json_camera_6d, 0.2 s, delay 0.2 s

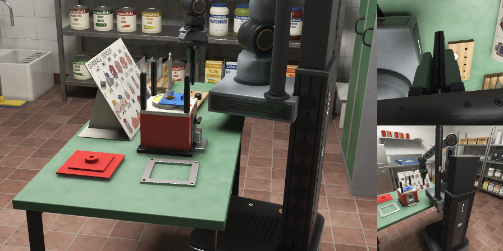R 16 -237 1851, -2 93 38, -98 -9 17, 16. Base. Camera 718, 2 -93 -37
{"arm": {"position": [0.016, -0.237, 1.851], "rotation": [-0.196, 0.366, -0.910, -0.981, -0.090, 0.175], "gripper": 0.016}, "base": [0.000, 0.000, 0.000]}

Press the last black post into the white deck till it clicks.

{"arm": {"position": [0.021, -0.210, 1.748], "rotation": [-0.173, 0.360, -0.917, -0.985, -0.077, 0.156], "gripper": 0.000}, "base": [0.000, 0.000, 0.001]}
